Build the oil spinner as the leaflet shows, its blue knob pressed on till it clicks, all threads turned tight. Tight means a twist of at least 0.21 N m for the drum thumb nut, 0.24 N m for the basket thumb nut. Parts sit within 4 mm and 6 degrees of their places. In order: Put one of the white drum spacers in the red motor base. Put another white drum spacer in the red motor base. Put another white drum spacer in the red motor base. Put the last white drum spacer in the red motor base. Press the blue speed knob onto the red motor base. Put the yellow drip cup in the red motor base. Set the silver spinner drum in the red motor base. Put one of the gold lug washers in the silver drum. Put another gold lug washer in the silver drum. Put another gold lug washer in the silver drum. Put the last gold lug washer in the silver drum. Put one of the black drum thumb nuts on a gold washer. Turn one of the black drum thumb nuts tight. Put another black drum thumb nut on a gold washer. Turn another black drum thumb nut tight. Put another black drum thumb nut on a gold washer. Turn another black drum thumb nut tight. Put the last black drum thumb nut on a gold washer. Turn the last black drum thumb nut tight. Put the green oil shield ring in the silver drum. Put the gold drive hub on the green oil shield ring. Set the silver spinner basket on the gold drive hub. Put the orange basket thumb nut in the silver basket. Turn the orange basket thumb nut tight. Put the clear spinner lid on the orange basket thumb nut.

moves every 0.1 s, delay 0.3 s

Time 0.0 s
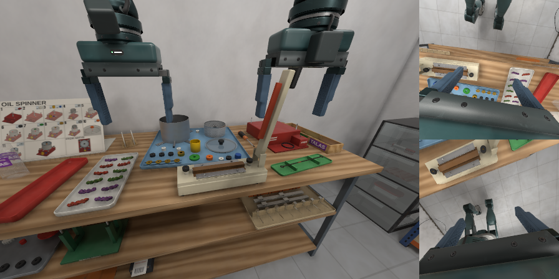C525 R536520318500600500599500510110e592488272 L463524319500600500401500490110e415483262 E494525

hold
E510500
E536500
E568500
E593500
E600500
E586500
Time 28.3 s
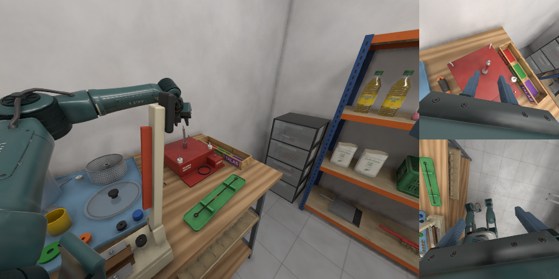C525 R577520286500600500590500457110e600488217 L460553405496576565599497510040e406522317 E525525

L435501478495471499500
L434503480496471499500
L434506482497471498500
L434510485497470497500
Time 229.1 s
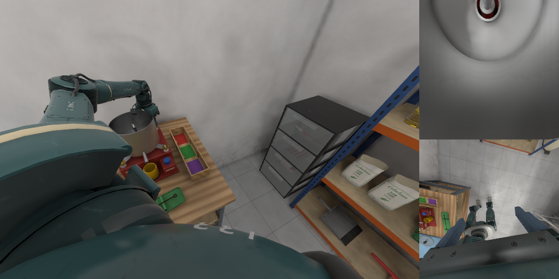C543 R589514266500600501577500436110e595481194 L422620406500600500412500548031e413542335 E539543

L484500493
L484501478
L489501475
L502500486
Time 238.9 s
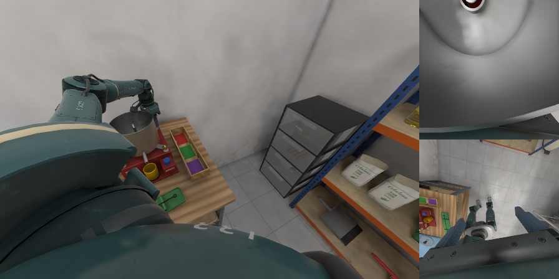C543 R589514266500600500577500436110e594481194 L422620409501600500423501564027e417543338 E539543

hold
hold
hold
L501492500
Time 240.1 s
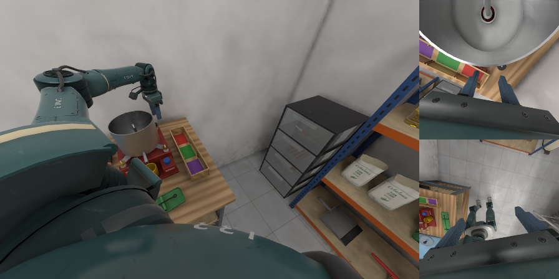C543 R589514266500600500577500436110e594481194 L435599402497600499435499576044e410538333 E539543

L542462478497514503500e512485507
L542461479498514503500e515484508
L542462479498515502500
L543462478498515502500
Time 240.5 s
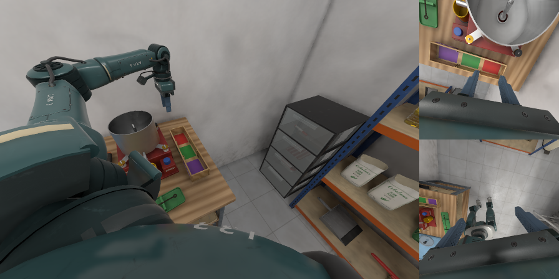C543 R589514266500600500577500436110e595481194 L452583394492600497451498587044e412534333 E539543

L542462479498515503500
L542462479499515503500e527476508
L542463479499516503500e529466503
L542462479499516503500e532460499
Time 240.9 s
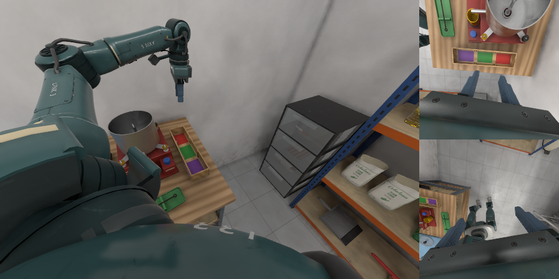C543 R589514266500600500577500436110e594481194 L473564383486599498475499597044e422525338 E539543

L541461480500516503500e534461496
L542461480500517503500e537464494
L542462480500517503500e539466490
L542462479500517503500e541468487
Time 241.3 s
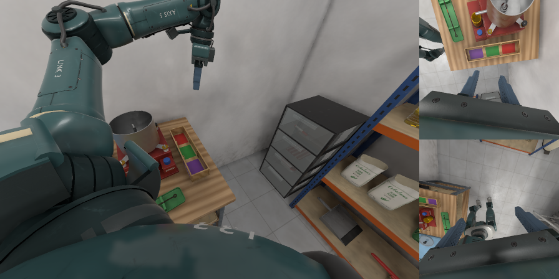C543 R588514266500600500577500436110e594481194 L491547373481598501499498600044e436509338 E539543

L543461479500517503500e543469483
L540464481500516503500e542475483
L537467482501515502500e540482484
L531472485501512502500e534485483
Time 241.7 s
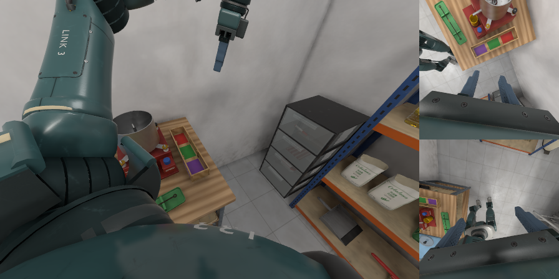C543 R589514266500600500577500436110e594481194 L507532365478597506522499597044e450497334 E539543

L523479489500509502500e527486482
L514487493500506501500e517491487
Le507496494
L501499500
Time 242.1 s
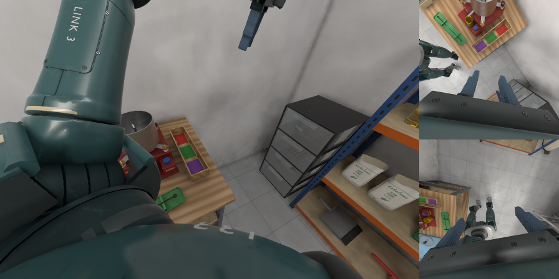C543 R588514266500600500577500436110e594481194 L522518358475596512542500591044e467488327 E539543

hold
hold
B498501503
B493505511
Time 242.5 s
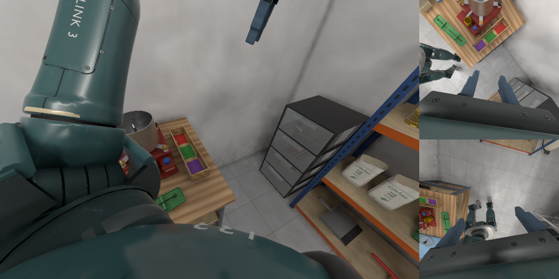C543 R589514266500600500577500436110e595481194 L525516356475596513545500589044e472486323 E539543

B485510523
B477515535
B470519546
L497499500 B464523555
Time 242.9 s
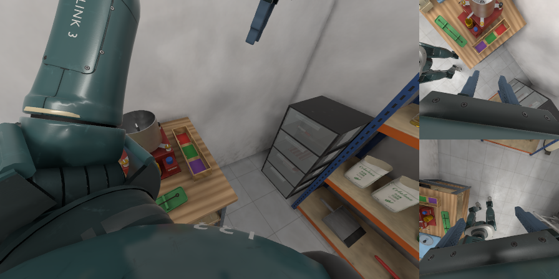C543 R588514266500600500577501436110e594481194 L525516356475596513545500589044e471486323 E539543

B459525563
B455527569
B453529573
B452530575
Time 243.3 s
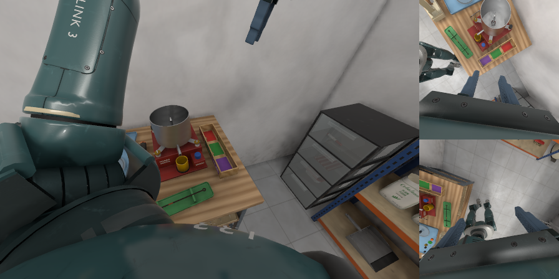C543 R588514266500600500577500436110e596481192 L525516357475596513545500589044e476486324 E539543

B452529575
B453528573
B454527570
B459525563
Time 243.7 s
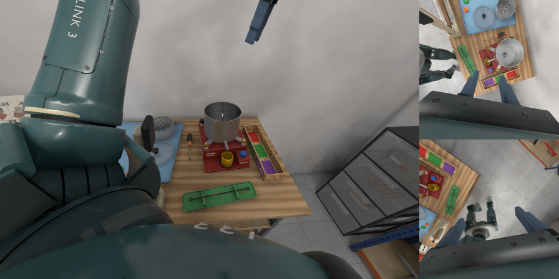C543 R589514266500600500577500436110e597481192 L525516357476596513545500589044e478486324 E539543

B464522556
B470519547
B477515537
B484511525
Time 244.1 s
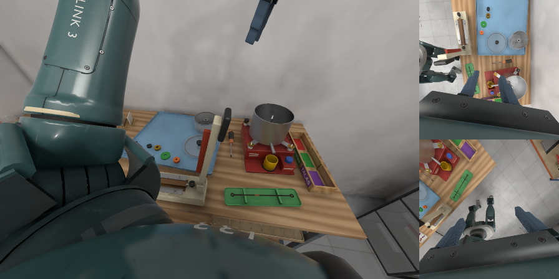C543 R589514266500600500577500436110e595481194 L525516357476596513545500589044e472486323 E539543

B492505513
hold
hold
hold
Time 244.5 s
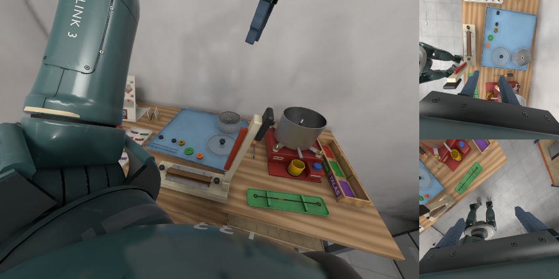C543 R589514266500600500577500436110e596481194 L525516357476596513545500589044e473486323 E539543

hold
hold
L490512505500498501500
L480525512501496502500
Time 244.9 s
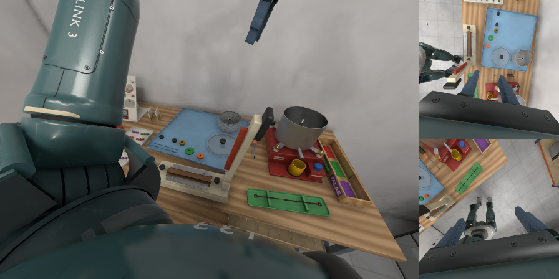C543 R589514266500600500577500436110e595481194 L525516357475596513545500589044e472486323 E539543

L469535518501495502500
L463542521501494503500
L460546522501493503500
L461546522501493503500
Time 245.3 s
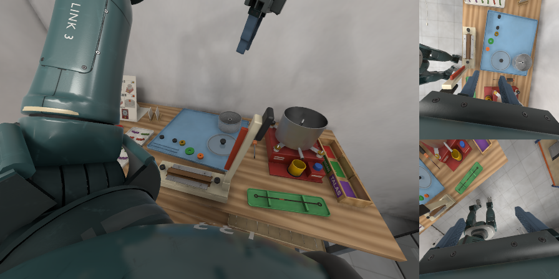C543 R589514266500600500577500436110e594481194 L517525361473595513541500591044e463488327 E539543

L460546521501493503500
L460546522501493504500
L460546522500494504500
L461546522500495503500e474532513
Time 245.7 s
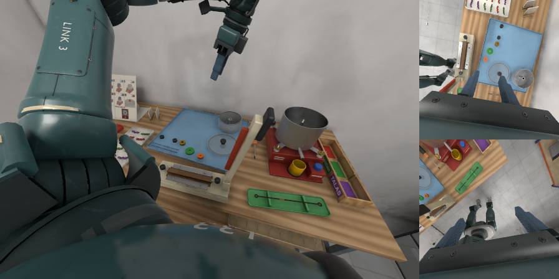C543 R589514266500600500577500436110e594481194 L501544370468594511532500595044e452494332 E539543

L460546522501496503500e473537513
L459547523502496504500e475537510
L460546522502497504500e478537507
L461546522501498503500e482534505
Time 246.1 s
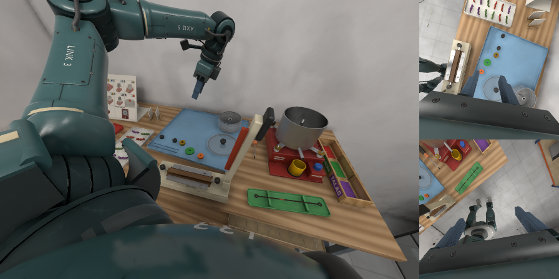C543 R589514266500600501577500436110e594481194 L481567381461592508523501597044e438510339 E539543

L460546523501499503500e484532503
L460546523501500504500e487530502
L460546523501500504500e491527501
L461545523501500503500e494525501
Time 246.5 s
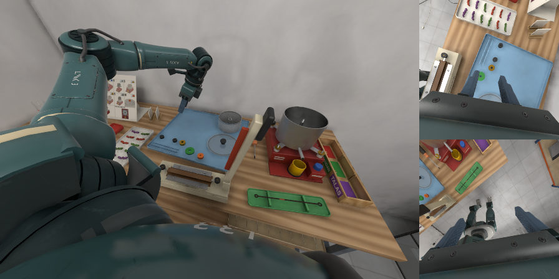C543 R589514266500600500577500436110e594481194 L466585390457590508519500598044e431521341 E539543

L461545522501501503500e497522501
L461546522501501503500
L465546521501501503500
L472542517501501502500
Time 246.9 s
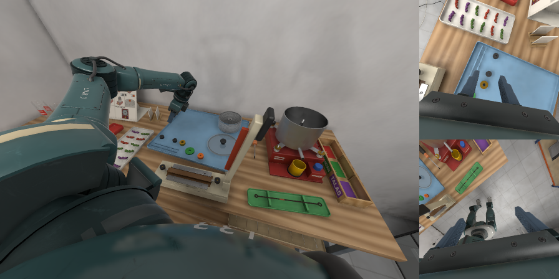C543 R588514266500600501577500436110e594481194 L448606400452587509519501598044e427534342 E539543

L482536511501500501500
L493527505e508518502
L499515501
hold
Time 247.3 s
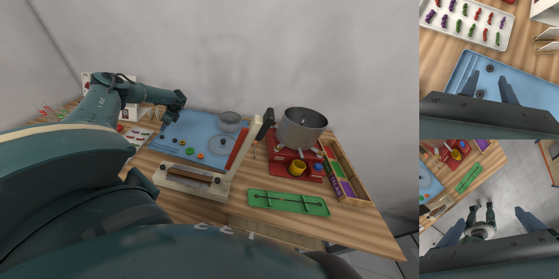C543 R589514266500600500577500436110e594481194 L433625408448585510520501598044e430543343 E539543

hold
hold
hold
hold
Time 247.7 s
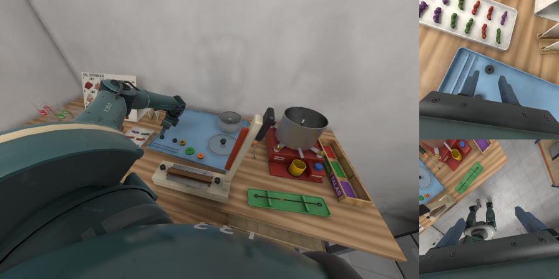C543 R589514266500600500577500436110e595481194 L432631409448585510520500598044e432548344 E539543

L501500501
hold
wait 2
L495510501500501501500
L490520503
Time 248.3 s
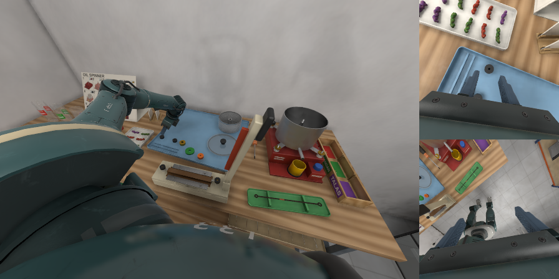C543 R589514266500600500577500436110e594481194 L433631409449585510520500598044e432548344 E539543

L488523503
L489521503
L491516502
L493511502
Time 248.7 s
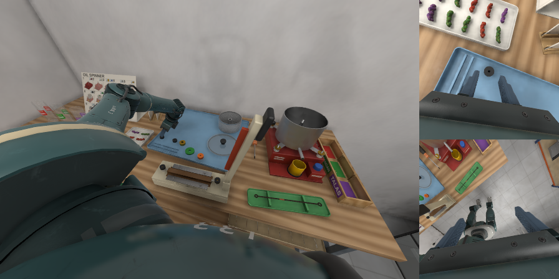C543 R589514266500600500577500436110e595481194 L429638410448585511520500598044e435552344 E539543

L496507501
L497505500500500500460
L499503500500500500460
L500500501501500500461
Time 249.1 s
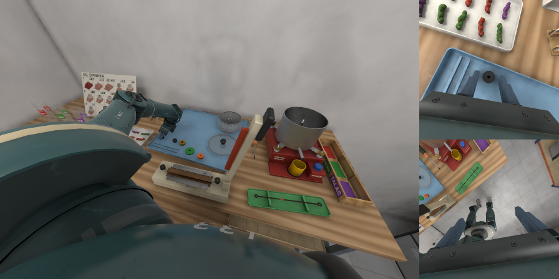C543 R589514266500600500577500436110e595481194 L426643411448585510520500598044e437556344 E539543

hold
hold
hold
L500498499
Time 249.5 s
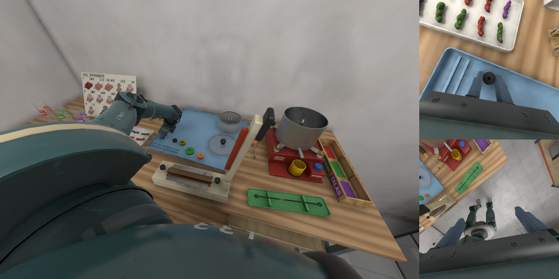C543 R589514266500600500577500436110e595481194 L426644411448585511520500598026e437556344 E539543

L503485499500502500500
L509471497499505500500
L526467493499514500500
L544468489500523500500
L553469487500527500500
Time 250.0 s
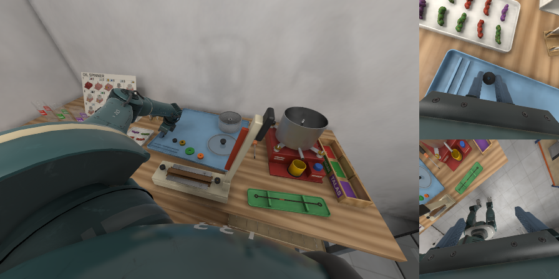C543 R589514266500600500577500436110e595481194 L427639411448585512523500597026e435554344 E539543

L556470487499529500500
Re500500501 L557470486499529500500e495485498
L557470486500529500500e498487499
L556470486500529500500e501489500
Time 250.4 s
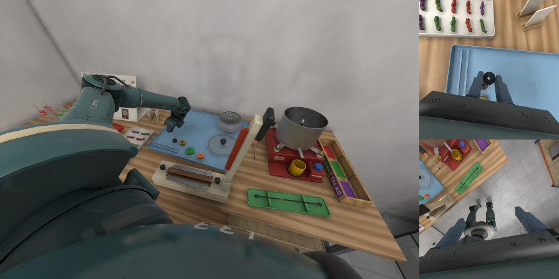C543 R589514266500600500577500436110e595481194 L449623405457585532560500580026e424542341 E539543

L557470485499529500500e505490502
L559472484499530500500e508490503
L561475484500531500500e511489504
L563479483500531500500e517490506
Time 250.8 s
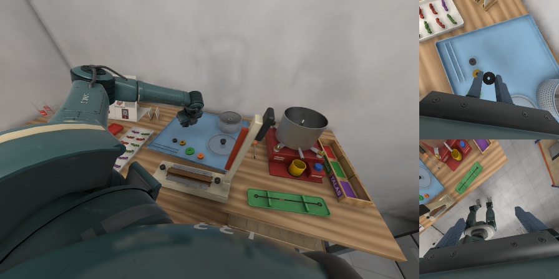C543 R588514266500600500577500436110e595481194 L474609398475585547589500546026e425537341 E539543

L564483482500532500500e521492507
L564489481499532499500e523493507
L566493480499532499500e526494507
L566498480500533499500e530496507
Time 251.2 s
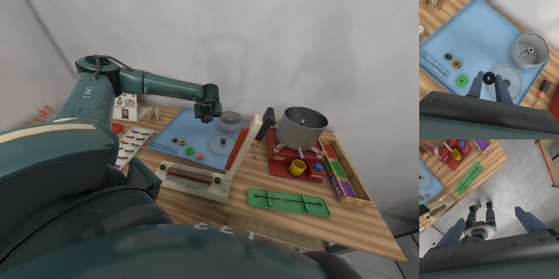C543 R589514266500600500577500436110e595481194 L502599390499584554600501500026e432533344 E539543

L565503479500533500500
L565505479500532500500
L564506479500532499500
L564507478499532499500e540505502
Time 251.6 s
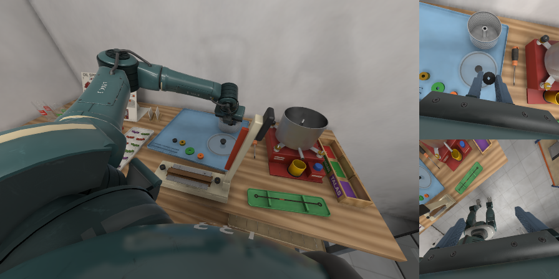C543 R589514266500600500577500436110e594481194 L527598382522585548590500457026e441531346 E539543

L563507477499532500500e543506500
L559508478500531500500e543511498
L551511481500527499500e539515496
L534517488500518499500
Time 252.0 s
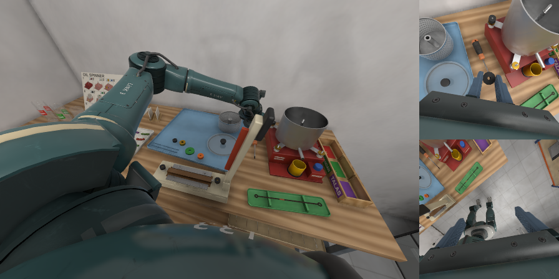C543 R589514266500600500577500436110e595481194 L556601372542585532559500420026e458532348 E539543

L515520495500508499500
L504514499
hold
hold
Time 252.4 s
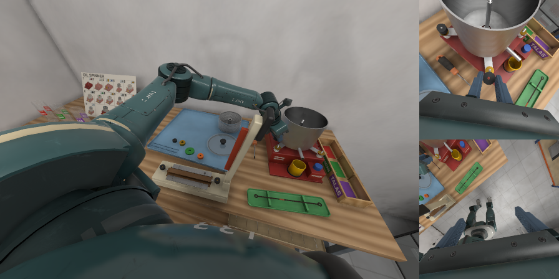C543 R589514266500600500577500436110e594481194 L575608365551585515528500404026e475540346 E539543

hold
hold
hold
L499500500
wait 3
L509505503
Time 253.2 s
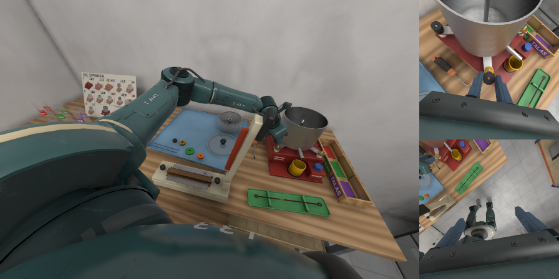C543 R589514266500600500577500436110e595481194 L575609365551584515528500404026e475540346 E539543

L516509504
L514511503
L508510502
L504509501
L501509501
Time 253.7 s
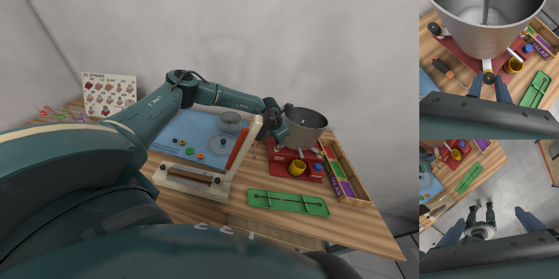C543 R589514266500600500577500436110e595481194 L579611366551585515528500404026e480542345 E539543

L500509500
L500508500
hold
hold
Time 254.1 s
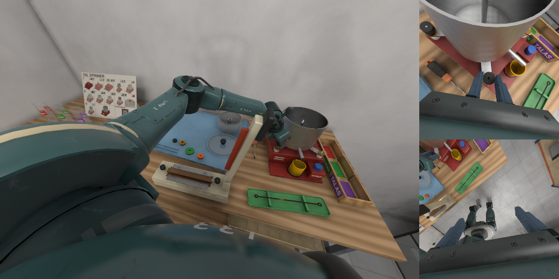C543 R589514266500600500577500436110e595481194 L581616366551584515529500404026e483546344 E539543

hold
L500502500
L500503500500500500510
L500503500500500500505
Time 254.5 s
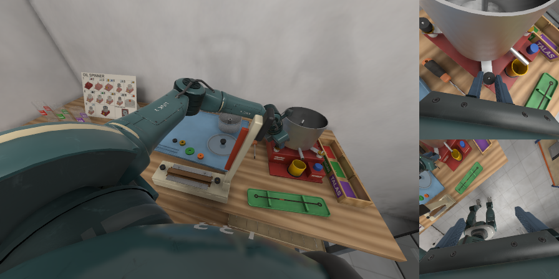C543 R589514266500600500577500436110e595481194 L581617366551584515528500404026e483547344 E539543

L499501500
L495500498
L490499495
L492500493
